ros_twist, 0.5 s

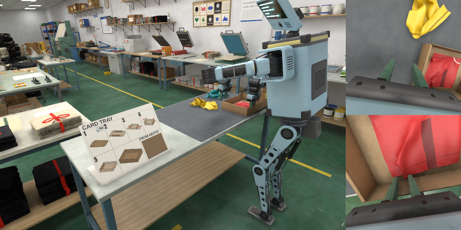R 262 -43 839, 0 0 -100, 0 -100 0, 26. L 402 150 943, 20 -8 -98, -1 -100 8, 44. Base. Camera -527 1404 1474, 71 -58 -40, -65 -76 -5

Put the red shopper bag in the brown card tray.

right_twist: {linear: {x: 0.000, y: 0.001, z: -0.027}, angular: {x: 0.00, y: 0.00, z: 0.00}}
right_gripper: {position: 0.026}
left_twist: {linear: {x: 0.000, y: 0.000, z: 0.000}, angular: {x: 0.00, y: 0.00, z: 0.00}}
left_gripper: {position: 0.044}
cmd_vel: {linear: {x: 0.000, y: 0.000}, angular: {z: 0.000}}
